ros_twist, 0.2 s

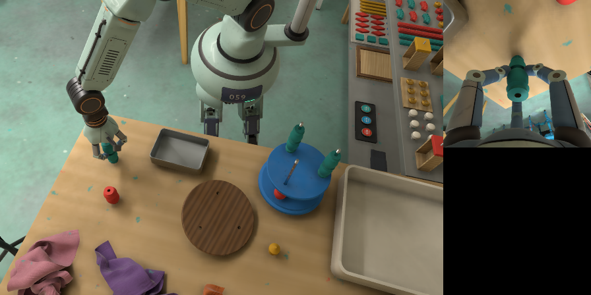R 264 -451 70, 1 0 -100, 7 -100 0, 27, tips 0 -21 146, 19 11 145, -19 10 146. Base. Camera 828 -226 962, -51 12 -85, 13 99 6

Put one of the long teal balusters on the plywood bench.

twist: {linear: {x: 0.000, y: 0.000, z: 0.000}, angular: {x: 0.00, y: 0.00, z: 0.00}}
gripper: {position: 0.026}
thumb: {thumb_x: 0.000, thumb_y: -0.031, thumb_z: 0.010}
index: {index_x: 0.049, index_y: 0.030, index_z: 0.019}
middle: {middle_x: -0.045, middle_y: 0.025, middle_z: 0.020}
cmd_vel: {linear: {x: 0.000, y: 0.000}, angular: {z: 0.00}}
